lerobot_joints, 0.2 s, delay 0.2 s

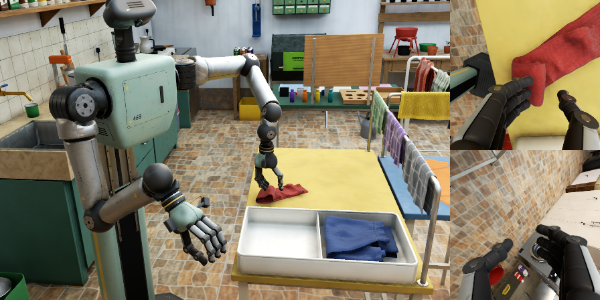R joints 7 5 -7 125 41 -90 -33, 579 -263 222, 66 0 -75, 75 0 66, 40, tips 0 -30 145, 23 28 147, 0 28 147, -23 28 147. L joints 88 82 -121 119 -62 -14 -39, 332 418 63, -3 -1 -100, 95 30 -3, 45, tips 0 66 145, 23 4 145, 0 4 145, -23 4 145. Torso joints 817. Base. Camera 1162 -954 869, -56 74 -37, 81 59 -4
{"right_j1.pos": 7.2, "right_j2.pos": 4.6, "right_j3.pos": -6.6, "right_j4.pos": 124.8, "right_j5.pos": 41.0, "right_j6.pos": -89.9, "right_j7.pos": -33.0, "right_grip.pos": 32, "right_thumb_x.pos": 0.0, "right_thumb_y.pos": -29.8, "right_thumb_z.pos": 144.8, "right_index_x.pos": 23.0, "right_index_y.pos": 28.0, "right_index_z.pos": 146.6, "right_middle_x.pos": 0.0, "right_middle_y.pos": 28.0, "right_middle_z.pos": 146.5, "right_ring_x.pos": -23.0, "right_ring_y.pos": 27.7, "right_ring_z.pos": 146.7, "left_j1.pos": 87.7, "left_j2.pos": 81.6, "left_j3.pos": -120.6, "left_j4.pos": 118.9, "left_j5.pos": -61.5, "left_j6.pos": -14.4, "left_j7.pos": -38.7, "left_grip.pos": 36, "left_thumb_x.pos": 0.0, "left_thumb_y.pos": 66.4, "left_thumb_z.pos": 145.3, "left_index_x.pos": 23.0, "left_index_y.pos": 4.1, "left_index_z.pos": 144.9, "left_middle_x.pos": 0.0, "left_middle_y.pos": 3.8, "left_middle_z.pos": 144.5, "left_ring_x.pos": -23.0, "left_ring_y.pos": 4.1, "left_ring_z.pos": 144.5, "t1.pos": 816.9, "forward.pos": 0.0, "left.pos": 0.0, "turn_left.pos": 0.0}

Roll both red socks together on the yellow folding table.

{"right_j1.pos": 7.2, "right_j2.pos": 4.6, "right_j3.pos": -6.6, "right_j4.pos": 124.8, "right_j5.pos": 41.0, "right_j6.pos": -89.9, "right_j7.pos": -33.0, "right_grip.pos": 32, "right_thumb_x.pos": 0.0, "right_thumb_y.pos": -29.9, "right_thumb_z.pos": 144.7, "right_index_x.pos": 23.0, "right_index_y.pos": 27.8, "right_index_z.pos": 146.6, "right_middle_x.pos": 0.0, "right_middle_y.pos": 27.9, "right_middle_z.pos": 146.5, "right_ring_x.pos": -23.0, "right_ring_y.pos": 27.3, "right_ring_z.pos": 146.5, "left_j1.pos": 87.3, "left_j2.pos": 86.9, "left_j3.pos": -120.4, "left_j4.pos": 125.7, "left_j5.pos": -59.7, "left_j6.pos": -22.5, "left_j7.pos": -35.1, "left_grip.pos": 39, "left_thumb_x.pos": 0.0, "left_thumb_y.pos": 35.8, "left_thumb_z.pos": 145.0, "left_index_x.pos": 23.0, "left_index_y.pos": -32.2, "left_index_z.pos": 147.1, "left_middle_x.pos": 0.0, "left_middle_y.pos": -32.2, "left_middle_z.pos": 147.0, "left_ring_x.pos": -23.0, "left_ring_y.pos": -32.3, "left_ring_z.pos": 146.9, "t1.pos": 816.9, "forward.pos": 0.0, "left.pos": -0.3, "turn_left.pos": 0.0}
